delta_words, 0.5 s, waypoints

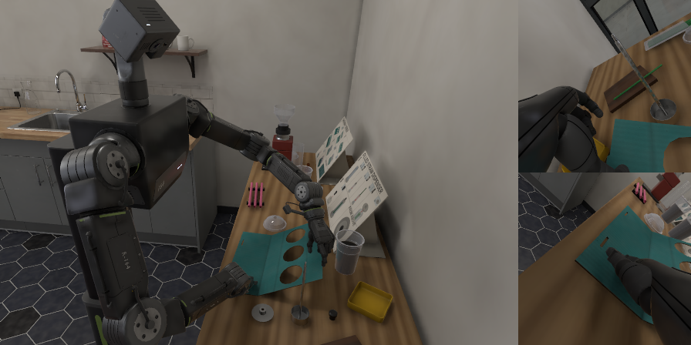R -46 815 752, 1 100 -3, 17 3 99, 26, tips 47 87 63, 22 121 82, 4 130 85, -15 122 81, -33 100 75. L 190 660 781, -1 99 -15, -36 13 92, 44, tips 12 -1 101, 13 -78 101, 5 -37 62, -9 -34 56, -18 -33 50. Base. Camera 808, 1 43 90, 100 -2 0

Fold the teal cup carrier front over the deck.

R left 1 down 9 near 4 tipnear 3 tipleft 1 close 15t500500500i500500499m499474520r500500500l499502497 L right 45 down 5 near 14 tipnear 1 ccw 8 tipleft 15 open 1t501500499m500500499r500501499l500500500 B500500500
